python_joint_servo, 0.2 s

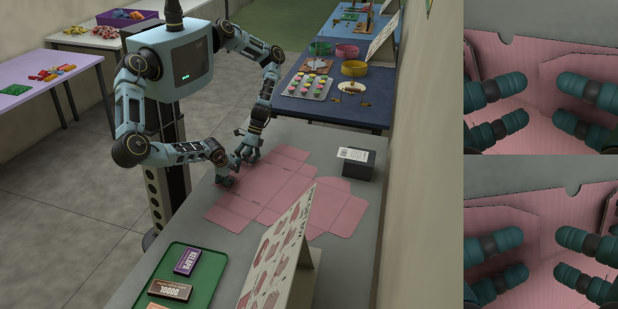R joints 44 45 -93 112 57 -42 -22, 306 -29 15, -1 52 -86, -1 86 52, 23, tips 19 -20 109, 19 19 109, -19 19 109, -19 -18 109. L joints 44 52 -93 114 59 -40 -26, 303 64 14, -1 -51 -86, -1 86 -51, 21, tips 19 19 109, 19 -18 108, -19 -18 108, -19 18 108. Torso joints 765. Base. Camera 1005 -967 919, -49 66 -57, 81 58 -3
right.servo_j([0.777, 0.792, -1.630, 1.959, 0.994, -0.733, -0.384])
right.gripper.move(0.023)
right.move_thumb(0.019, -0.020, 0.109)
right.move_index(0.019, 0.019, 0.109)
right.move_middle(-0.019, 0.019, 0.109)
right.move_ring(-0.019, -0.018, 0.109)
left.servo_j([0.763, 0.901, -1.625, 1.998, 1.037, -0.703, -0.450])
left.gripper.move(0.021)
left.move_thumb(0.019, 0.019, 0.109)
left.move_index(0.019, -0.018, 0.108)
left.move_middle(-0.019, -0.018, 0.108)
left.move_ring(-0.019, 0.018, 0.108)
torso.move(0.765)
base.move(0.000, 0.000, 0.000)

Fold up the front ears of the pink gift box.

right.servo_j([0.751, 0.790, -1.633, 1.925, 1.001, -0.667, -0.416])
right.gripper.move(0.025)
right.move_thumb(0.019, -0.021, 0.110)
right.move_ring(-0.019, -0.019, 0.109)
left.servo_j([0.742, 0.898, -1.628, 1.961, 1.059, -0.637, -0.493])
left.gripper.move(0.023)
left.move_thumb(0.019, 0.021, 0.110)
left.move_index(0.019, -0.019, 0.109)
left.move_middle(-0.019, -0.019, 0.109)
left.move_ring(-0.019, 0.019, 0.109)
